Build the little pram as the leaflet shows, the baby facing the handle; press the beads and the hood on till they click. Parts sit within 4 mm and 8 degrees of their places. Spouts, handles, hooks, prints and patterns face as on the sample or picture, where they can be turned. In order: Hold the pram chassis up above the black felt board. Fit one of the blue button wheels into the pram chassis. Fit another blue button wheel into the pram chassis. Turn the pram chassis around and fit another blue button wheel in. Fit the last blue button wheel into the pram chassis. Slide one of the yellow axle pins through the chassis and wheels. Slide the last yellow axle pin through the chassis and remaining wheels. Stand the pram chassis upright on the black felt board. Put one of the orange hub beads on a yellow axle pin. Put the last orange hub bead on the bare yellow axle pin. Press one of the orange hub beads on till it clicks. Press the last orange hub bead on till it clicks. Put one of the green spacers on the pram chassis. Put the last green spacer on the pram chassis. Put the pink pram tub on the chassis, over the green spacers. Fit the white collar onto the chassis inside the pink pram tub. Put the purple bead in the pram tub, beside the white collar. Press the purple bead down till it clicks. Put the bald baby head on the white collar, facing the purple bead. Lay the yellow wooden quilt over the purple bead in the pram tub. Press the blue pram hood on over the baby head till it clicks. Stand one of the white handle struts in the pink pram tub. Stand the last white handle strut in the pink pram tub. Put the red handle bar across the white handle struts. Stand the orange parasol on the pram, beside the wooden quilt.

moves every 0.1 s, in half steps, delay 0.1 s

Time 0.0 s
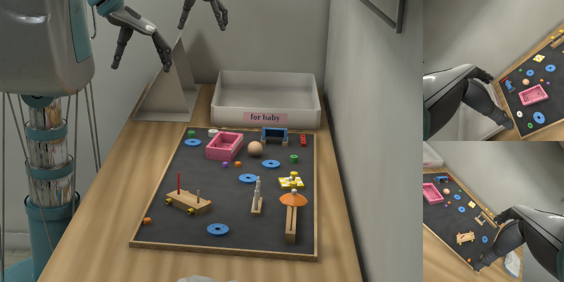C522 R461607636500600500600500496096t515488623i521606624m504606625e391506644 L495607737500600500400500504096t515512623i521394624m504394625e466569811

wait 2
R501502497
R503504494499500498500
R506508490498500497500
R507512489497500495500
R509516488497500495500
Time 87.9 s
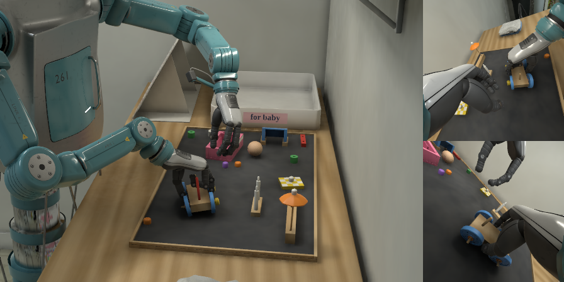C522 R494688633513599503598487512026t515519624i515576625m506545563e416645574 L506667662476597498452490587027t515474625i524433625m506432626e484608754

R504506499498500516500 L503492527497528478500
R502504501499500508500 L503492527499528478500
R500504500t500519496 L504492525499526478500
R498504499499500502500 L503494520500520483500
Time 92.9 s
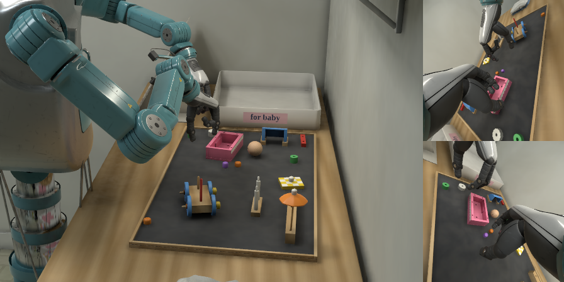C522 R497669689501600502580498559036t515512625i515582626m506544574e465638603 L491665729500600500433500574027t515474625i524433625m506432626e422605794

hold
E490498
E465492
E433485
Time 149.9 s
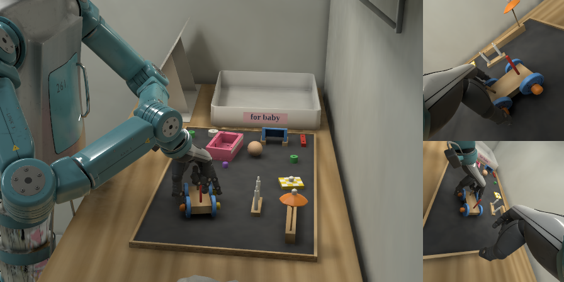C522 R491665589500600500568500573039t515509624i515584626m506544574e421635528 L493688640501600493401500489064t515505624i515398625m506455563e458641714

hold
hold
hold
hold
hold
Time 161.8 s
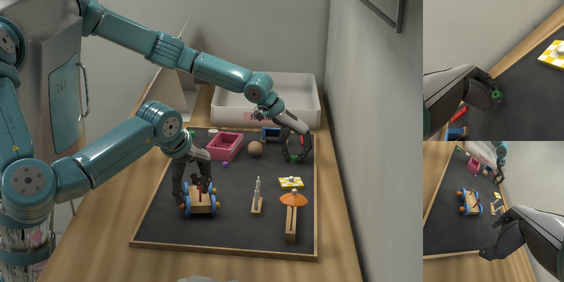C522 R491665589500600500568500573039t515509624i515584626m506544574e421635528 L560692704500600500400500504016t516469624i524438625m507439625e469622725

L491452487500506500500e495478533
L477442472500512500500
L457452448500522500500
L441468427500530502500t500491498
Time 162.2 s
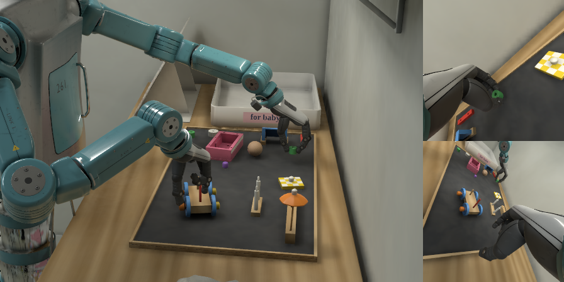C522 R491665589500600500568500573039t515509624i515584626m506544574e421635528 L557681699501600500401501510016t516469624i523438625m507439625e467618733

L434478418500534502500i500504499
L434478418500536500500t500489497m499506498
L432480418500536500500
L432480418498536502500i499504499e499494506
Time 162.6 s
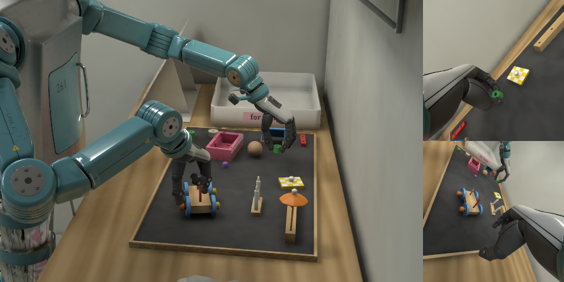C522 R491665589500600500568500573039t515509624i515584626m506544574e421635528 L544676684501600500405501532015t516468624i524438625m507438625e464618737

L433480416498536502500e504494500
L435478416500534502500e507496493
L433478416500534502500
L434478418500536500500
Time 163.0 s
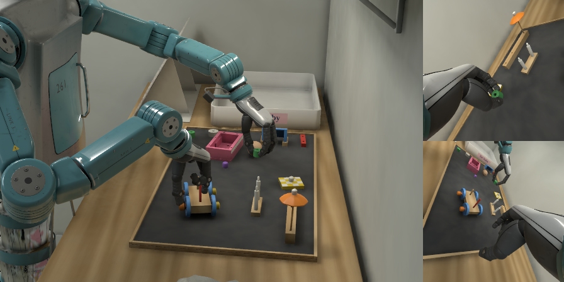C522 R491665589500600500568500573039t515509624i515584626m506544574e421635528 L528671664500600500419500558015t515468624i524438625m506438626e465617736

L434478418500536500500
L434478418500534502500
L433478416498534502500
L433478416498534500500
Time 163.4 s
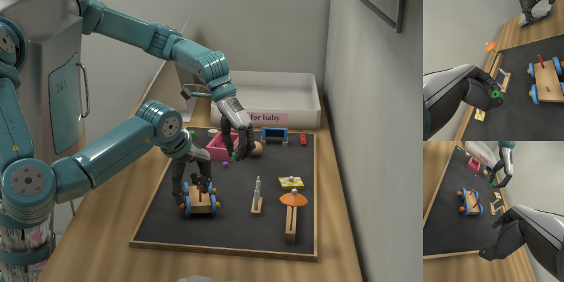C522 R491665589500600500568500573039t515509624i515584626m506544574e421635528 L515667649500600501434500575015t515468624i524438625m506438626e468618732

L434480418500534500500
L436482420500534502500e523494451
L445496431500530502500
L459514448500522500500
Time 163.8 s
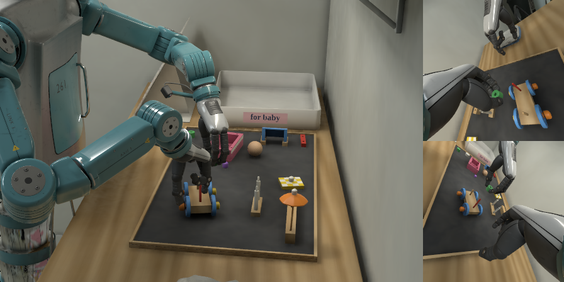C522 R491665589500600500568500573039t515509624i515584626m506544574e421635528 L501663631500600500455500590015t515468624i524438625m506438626e472618723

L475524472500512500500
L493520493
L500512500
hold
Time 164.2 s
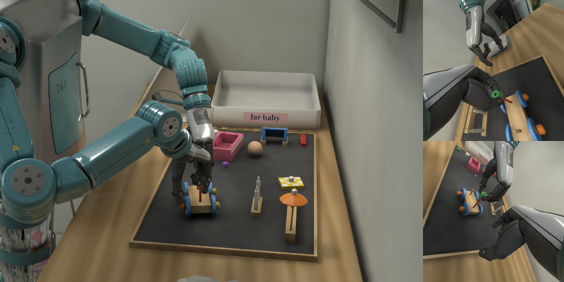C522 R491665589500600500568500573039t515509624i515584626m506544574e421635528 L495666624500600501465499594015t515468624i524438625m506438626e473620717

hold
hold
hold
L500504502498500498500
L500506502496500496500
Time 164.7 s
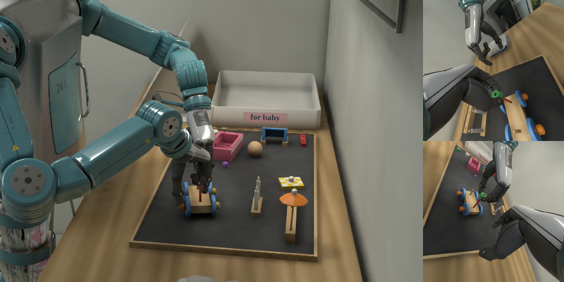C522 R491665589500600500568500573039t515509624i515584626m506544574e421635528 L495667624501600500465500594015t515468624i524438625m506438626e473621718

L500510502
L500516500498500498500
L500526500
L500534500
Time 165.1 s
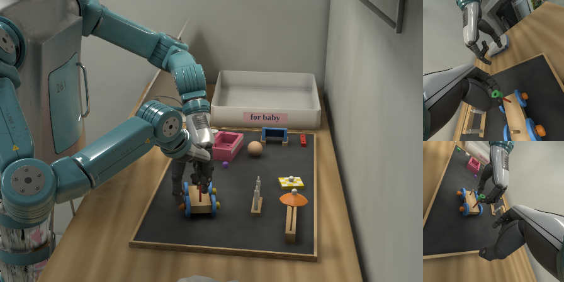C522 R491665589500600500568500573039t515509624i515584626m506544574e421635528 L495670624502600498465503594015t515468624i524438625m506438626e471623718

L500540500
L500544500
L500542500
L500538500
